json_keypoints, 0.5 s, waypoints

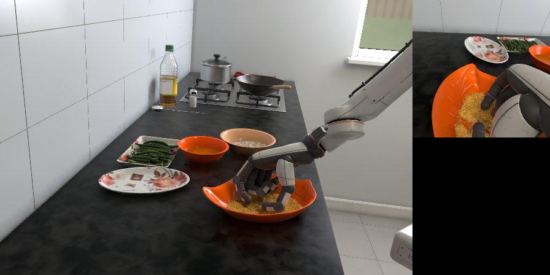R 416 -339 916, 44 15 -88, 32 -95 0, 14, tips 24 42 155, 25 92 157, 9 62 105, -14 57 94, -30 55 84. Camera 1035 258 1398, -57 -75 -34, -81 59 6
{"arm": {"points": [362.6, -356.4, 1021.6, 410.6, -322.8, 915.5, 421.3, -354.9, 915.6], "thumb": [24.3, 41.5, 154.7], "index": [24.5, 91.6, 156.6], "middle": [8.9, 61.7, 105.0], "ring": [-14.0, 56.9, 93.6], "little": [-29.9, 55.5, 84.2]}}

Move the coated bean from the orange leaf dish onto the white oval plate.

{"arm": {"points": [363.5, -356.7, 1011.6, 411.8, -323.8, 905.5, 422.2, -355.0, 905.7], "thumb": [24.7, 41.4, 155.0], "index": [24.4, 91.7, 156.6], "middle": [8.8, 62.5, 104.6], "ring": [-14.0, 57.0, 93.8], "little": [-29.4, 55.5, 84.2]}}
